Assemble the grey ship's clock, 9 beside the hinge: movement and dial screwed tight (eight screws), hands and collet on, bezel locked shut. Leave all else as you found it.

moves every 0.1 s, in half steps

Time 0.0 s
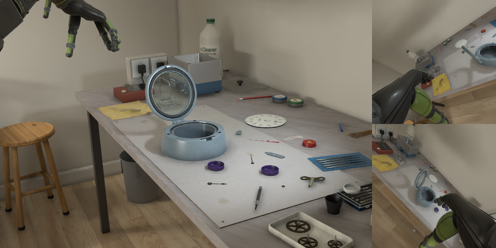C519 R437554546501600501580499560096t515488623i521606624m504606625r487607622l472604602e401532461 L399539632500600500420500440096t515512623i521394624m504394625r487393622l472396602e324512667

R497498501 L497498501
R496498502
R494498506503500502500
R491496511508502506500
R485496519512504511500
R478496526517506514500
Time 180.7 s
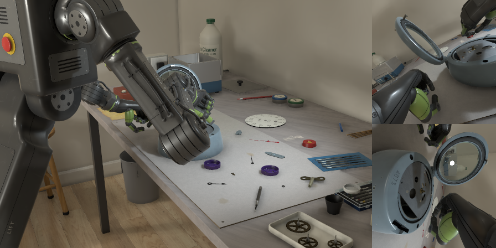C519 R517620584571569514482500598000t518539606i519553608m506543572r490541563l478539557e495593479 L462636616537593499421531447003t517466607i518440607m506457574r490460566l479461559e358574632

R498518496501500491500
hold
hold
hold
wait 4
R500502500501514498500
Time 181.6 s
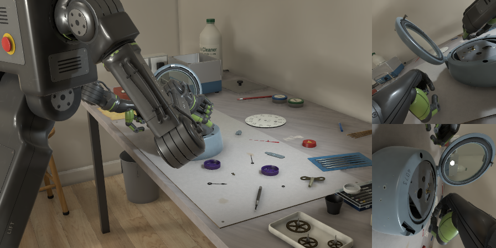C519 R517623583574566513483500599000t518539606i519553608m506543572r490541563l478539557e493594478 L462636616537593499421531447003t517466607i518440607m506457574r490460566l479461559e358574632

R499504502499526497500
R497506501499532494500
R499504502499532494500
R497504501499532494500
R500504500499532494500
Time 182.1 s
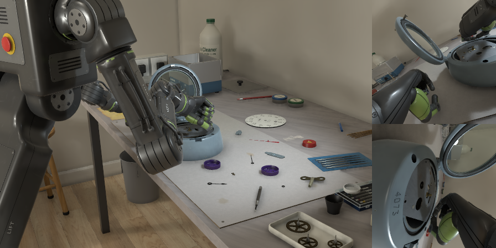C519 R517625583577563490512501599000t518539606i519553608m506543572r490541563l478539557e482603488 L462636616537593499421531447003t517466607i518440607m506457574r490460566l479461559e358574632

R500504500501532496500
R500502500501528496500
R498500499501518496500
hold
hold
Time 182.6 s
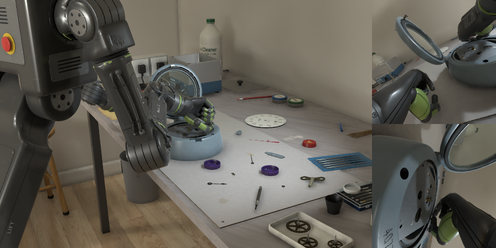C519 R517625582576561477530499596000t518539606i519553608m506543572r490541563l478539557e474606495 L462636616537593499421531447003t517466607i518440607m506457574r490460566l479461559e358574632

hold
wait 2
R497500498
hold
R499500497
R499500497
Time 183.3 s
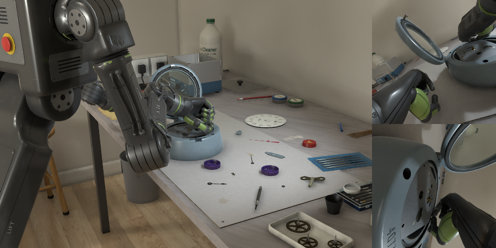C519 R517626582576561477529499596000t518539606i519553608m506543572r490541563l478539557e474606495 L462636616537593499421531447003t517466607i518440607m506457574r490460566l479461559e358574632

hold
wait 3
R500500500
hold
R499500497
R499500497
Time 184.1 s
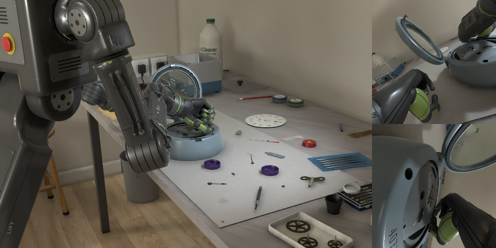C519 R517626582576561477529500596000t518539606i519553608m506543572r490541563l478539557e474606495 L462636616537593499421531447003t517466607i518440607m506457574r490460566l479461559e358574632

R499502497
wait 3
Ri500499500
Ri500499500
Rt500498500i500502500
Rt500495500i499505500
Rt500496500
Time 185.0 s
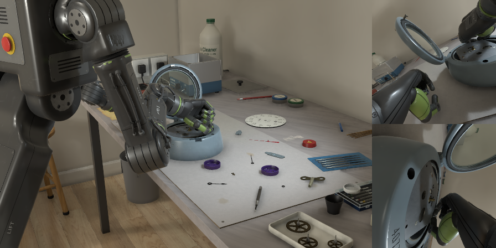C519 R517627582576561477529500596000t518536606i519556607m506543572r490541563l478539557e474606495 L462636616537593499421531447003t517466607i518440607m506457574r490460566l479461559e358574632

hold
R500498500
hold
Ri500501500
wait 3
R498494499
R497490498
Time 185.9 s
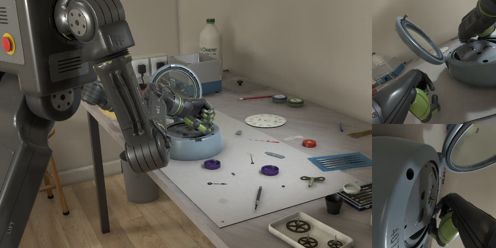C519 R517626582576561477529500596001t518535606i518559608m506543572r490541563l478539557e474606495 L462636616537593499421531447003t517466607i518440607m506457574r490460566l479461559e358574632

R496486499m500500501r500500501l500500501
R496482499i500501500m500500502r500500502
R496478499l500500501
R496478499r500500502l501500501
R498484499
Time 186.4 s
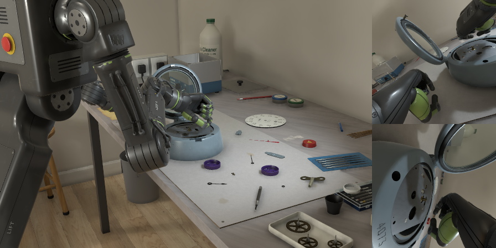C519 R516622582576561477529500596002t518535606i518560608m506543573r490541566l479539559e474606496 L462636616537593499421531447003t517466607i518440607m506457574r490460566l479461559e358574632

Rm500501501
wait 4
R501498498
hold
hold
hold
R502492497506500513500
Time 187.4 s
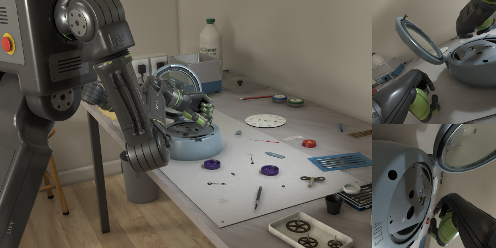C519 R516621582576561477529500596002t518535606i518560608m506544574r490541566l479539559e474606496 L462636616537593499421531447003t517466607i518440607m506457574r490460566l479461559e358574632

R502486497513500528500
R503482495514500533500
R506484492514500533500
R509488482515504532500
R512490467515508532500
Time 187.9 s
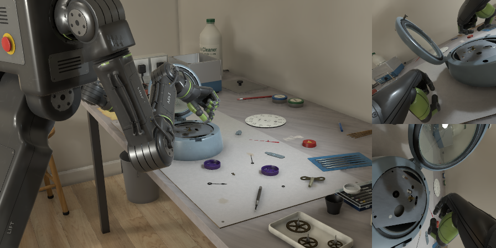C519 R517619581556582486531496595002t518535606i518560608m506544574r490541566l479539559e476605494 L462636616537593499421531447003t517466607i518440607m506457574r490460566l479461559e358574632

R515492452516510530500
R517496442516514530500
R519498438514516529500
R519498438514516529500
R519498438514516529500
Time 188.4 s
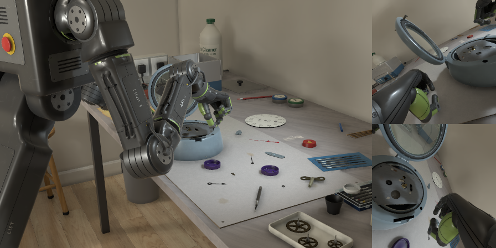C519 R521618566529596494544492590002t518535606i518560608m506544574r490541566l479539559e476604481 L462636616537593499421531447003t517466607i518440607m506457574r490460566l479461559e358574632

R519498438514514529500
R519498438514514529500
R518500440513516528500
R519502438513516528500
R517508439516516527500
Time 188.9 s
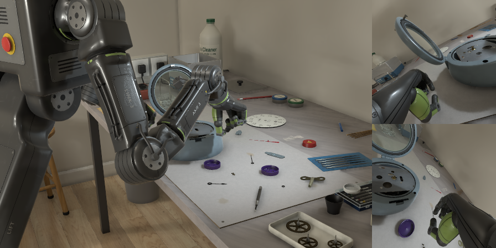C519 R525619550502600505558495581002t518535606i518560608m506544574r490541566l479539559e473601469 L462636616537593499421531447003t517466607i518440607m506457574r490460566l479461559e358574632

R511536440517514526500
R507566440516514523500
R503580442517514521500
R503578449515512517500
R506562470509508511500
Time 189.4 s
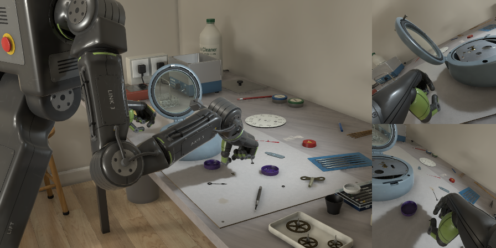C519 R527635535483596522568496573002t518535606i518560608m506544574r490541566l479539559e461599459 L462636616537593499421531447003t517466607i518440607m506457574r490460566l479461559e358574632

R508540491
R506520502
hold
hold
hold
hold
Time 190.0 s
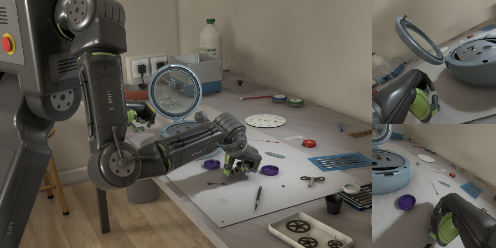C519 R528641534481595523570496572002t518535606i518560608m506544574r490541566l479539559e461599460 L462636616537593499421531447003t517466607i518440607m506457574r490460566l479461559e358574632

R497498501
hold
R497498501
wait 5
R502502501
R505504503
hold
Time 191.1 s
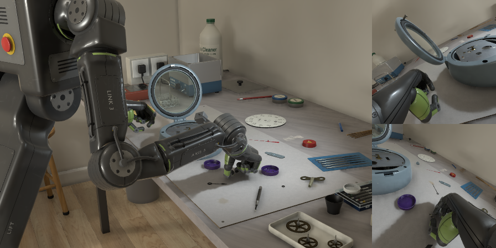C519 R528642535481595523570496572002t518535606i518560608m506544574r490541566l479539559e461599461 L462636616537593499421531447003t517466607i518440607m506457574r490460566l479461559e358574632

hold
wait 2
R499500502
R499502502
R498502499
R498502499
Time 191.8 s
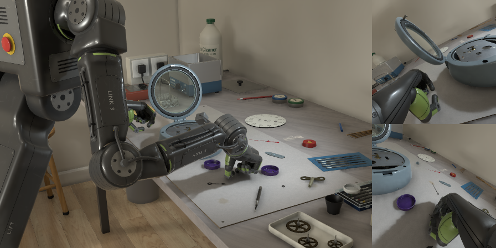C519 R529642535481595523570496572002t518535606i518560608m506544574r490541566l479539559e461599461 L462636616537593499421531447003t517466607i518440607m506457574r490460566l479461559e358574632

hold
R498500499
R498502499
hold
R498498499
R500498500
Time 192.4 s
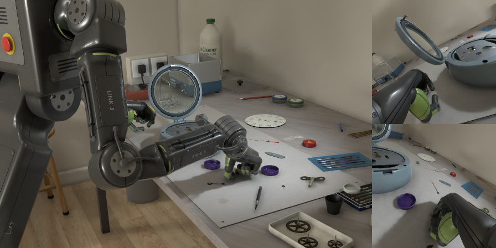C519 R529643535481595523570496572002t518535606i518560608m506544574r490541566l479539559e461599461 L462636616537593499421531447003t517466607i518440607m506457574r490460566l479461559e358574632

Rt500499501
hold
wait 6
Rt499504500i500495500
Rt500504500
Ri501495500
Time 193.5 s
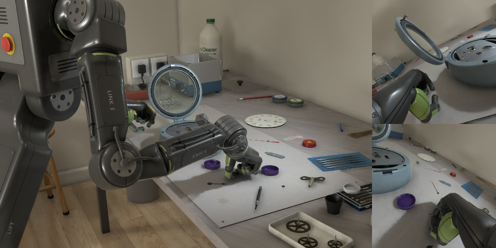C519 R529643535481595523570496572000t517537606i518556608m506544574r490541566l479539559e461599461 L462636616537593499421531447003t517466607i518440607m506457574r490460566l479461559e358574632

Rt500502500i501495500
hold
Rt500503500
Rt500499499i500499499m500500499r500500499
Rm500500498l500500499
